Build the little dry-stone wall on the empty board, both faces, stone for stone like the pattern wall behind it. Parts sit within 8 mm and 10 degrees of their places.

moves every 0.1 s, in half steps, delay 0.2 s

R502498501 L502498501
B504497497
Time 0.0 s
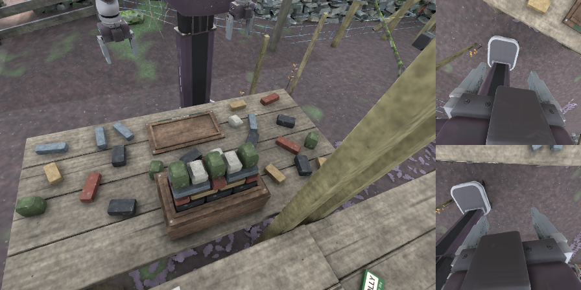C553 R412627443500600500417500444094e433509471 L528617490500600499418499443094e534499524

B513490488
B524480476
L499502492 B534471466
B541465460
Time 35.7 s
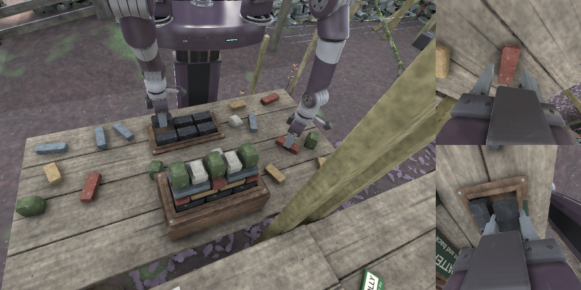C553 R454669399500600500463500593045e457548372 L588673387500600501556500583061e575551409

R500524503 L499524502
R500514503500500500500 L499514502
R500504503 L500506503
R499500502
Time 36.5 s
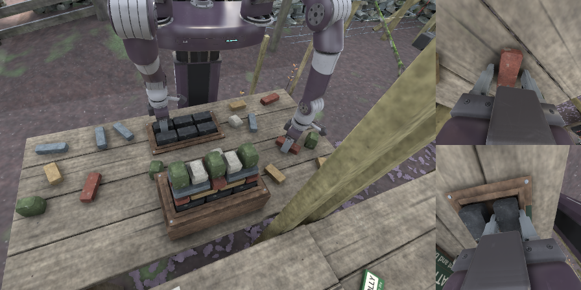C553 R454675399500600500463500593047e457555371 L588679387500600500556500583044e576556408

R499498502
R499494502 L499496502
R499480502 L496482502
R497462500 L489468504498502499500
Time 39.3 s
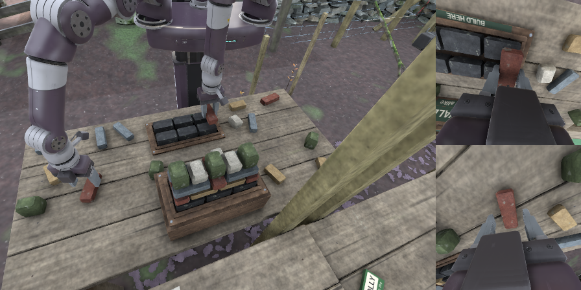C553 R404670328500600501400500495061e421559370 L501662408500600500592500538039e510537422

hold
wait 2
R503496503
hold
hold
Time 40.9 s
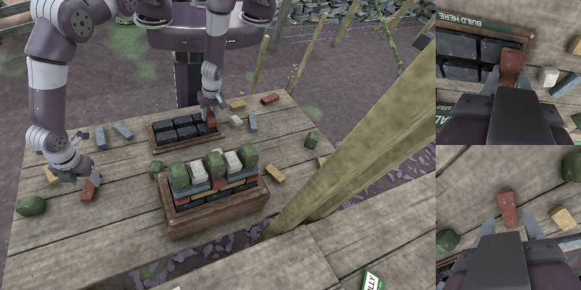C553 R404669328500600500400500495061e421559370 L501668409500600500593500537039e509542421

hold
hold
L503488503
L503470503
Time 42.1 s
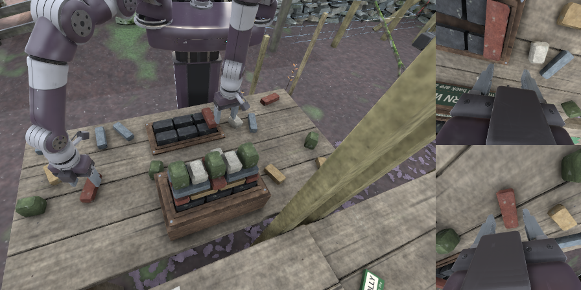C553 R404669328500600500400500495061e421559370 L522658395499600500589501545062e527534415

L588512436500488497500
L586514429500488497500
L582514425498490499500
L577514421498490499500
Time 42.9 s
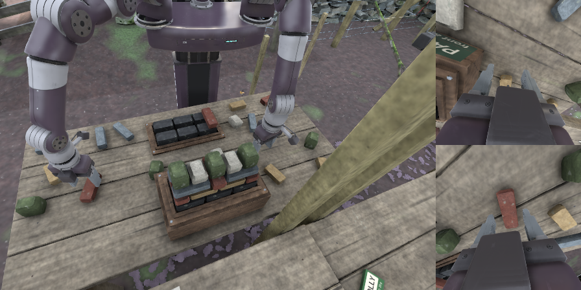C553 R404669328500600500400500495061e421559370 L557664364499600501581500559062e551549402

L546520445497492497500
L533516462498494499500
L521510479
hold
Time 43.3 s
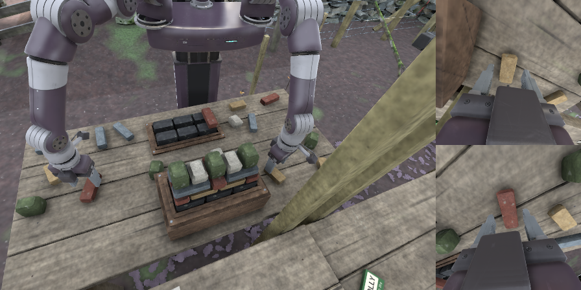C553 R404669328500600500400500495061e421559370 L567668351500600501577500564062e556560398

hold
hold
L500518500
L500536500
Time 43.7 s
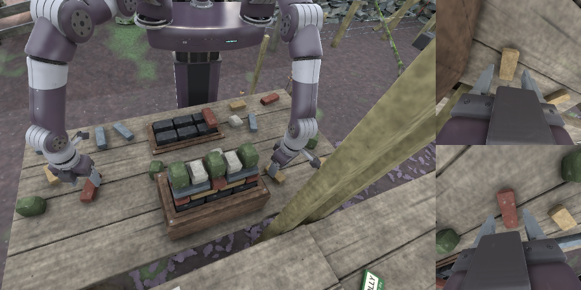C553 R404669328500600500400500495061e421559370 L568669350500600500577500564062e557561397

L500538503
L500530503
L500524503
L500516503
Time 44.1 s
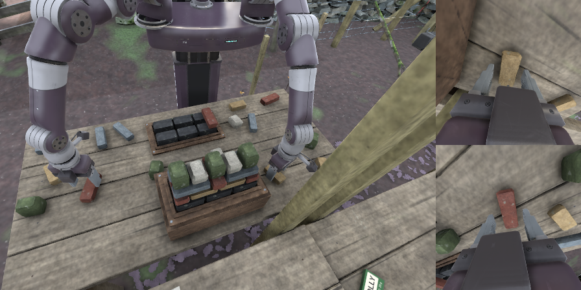C553 R404669328500600500400500495061e421559370 L568676350500600500577500564062e557569397

L500508503
hold
hold
L503498503500498500468
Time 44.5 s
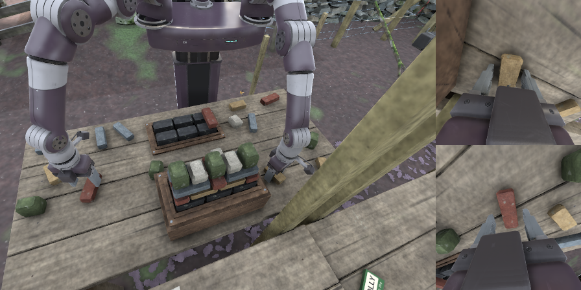C553 R404669328500600500400500495061e421559370 L568679350500600500577500564062e557571397

hold
L500498503
hold
L500494503
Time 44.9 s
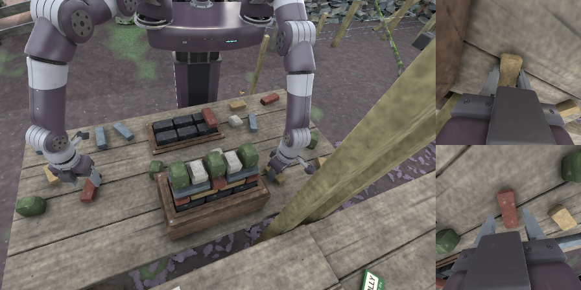C553 R404669328500600500400500495061e421559370 L568679350500600500576500565039e557571397

L500478503
L498460506498494499500
L486446519500484500500
L474438536500476500500
Re503504500 L458444554500468500500e475430523
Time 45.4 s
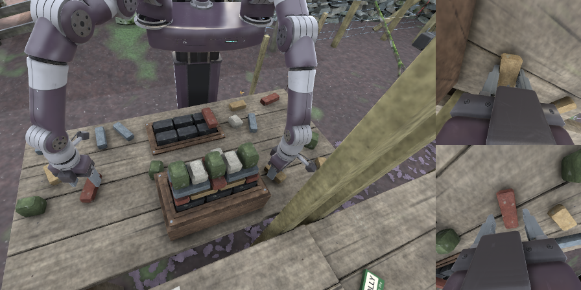C553 R404669328500600501400500495061e421559370 L567674351500600500574500567039e556563397

L443458567502464501500
L435472576502464501500
L434482578502464501500
L431486575502462501500
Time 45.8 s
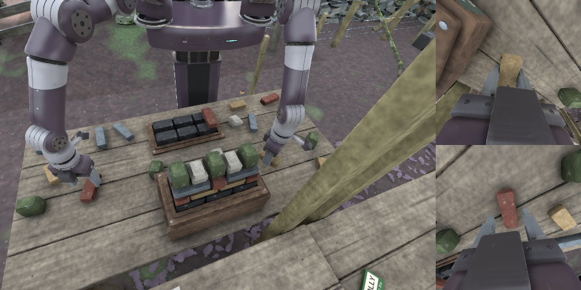C553 R404669328500600501400500495061e421559370 L557663362501600499556501583039e549548403

L428488573502462501500
L422488567502464501500
L419488562502464501500
L413488554502462501500
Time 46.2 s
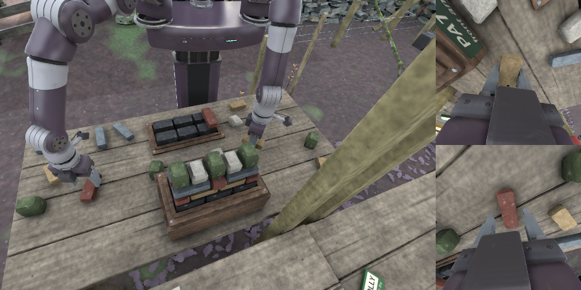C553 R404669328500600501400500495061e421559370 L541661378501600499531501595039e539540409

L409488545502462501500
L406488537502462501500
L403488529502464501500
L401492525500464500500
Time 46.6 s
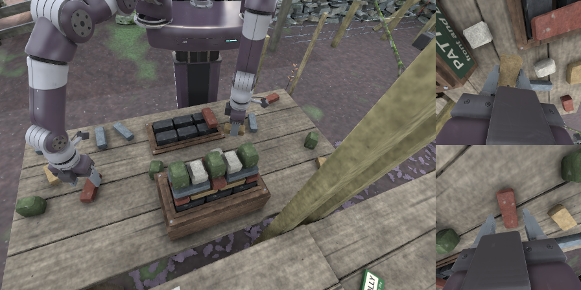C553 R404669328500600500400500495061e421559370 L522659388501600500503500600039e525536414

L402496523499464502500
L412500521500466503500
L425504519500470503500
L443508514500478503500
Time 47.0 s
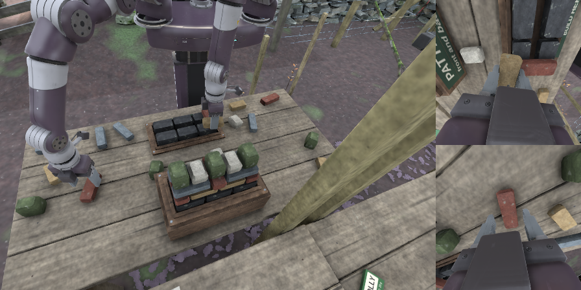C553 R404669328500600500400500495061e421559370 L501658393501600500477501597039e511537418

L462508509502486501500
L482504505500492500500
L495500503
hold
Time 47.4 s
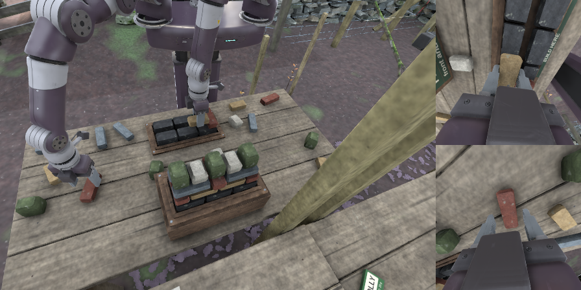C553 R404669328500600500400500495061e421559370 L489659395501600501463500593039e506539420

hold
L500512503
L502528504
L502530501
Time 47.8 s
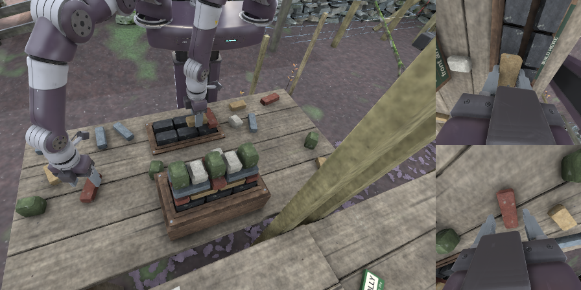C553 R404669328500600500400500495061e421559370 L489660395501600500462500593039e505540419

L502524501
L502518501
L502516504499500502510
L500506503499500502506
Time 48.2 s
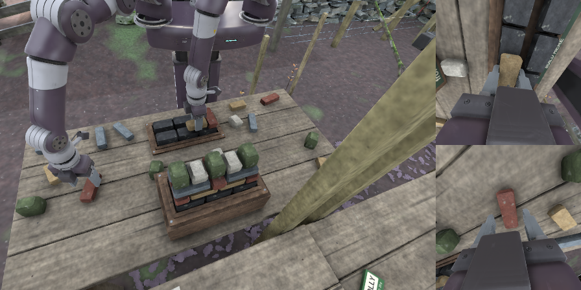C553 R404669328500600500400500495061e421559370 L489667395501600500462500593039e504546418

L502500504
hold
L503496503
L502480501
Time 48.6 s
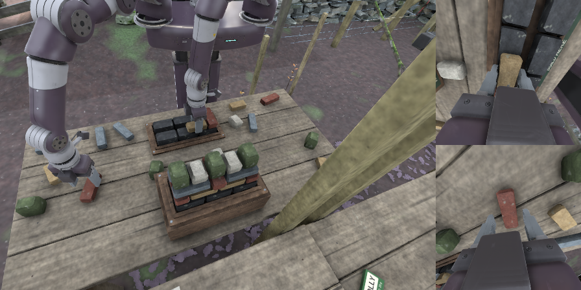C553 R404669328500600500400500495061e421559370 L489668396500600500462500593045e504547418

L506462500
L524450497500494500500
L548452491500486500517
L574468483500480500500
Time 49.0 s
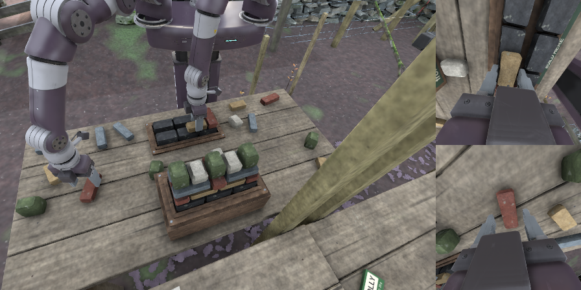C553 R404669328500600500400500495061e421559370 L490663395500600500462500592045e507540419

L595486477501474498500
L606498473501472498500
L606504473500472500500
Re500500500 L605506475500472500500e573508484
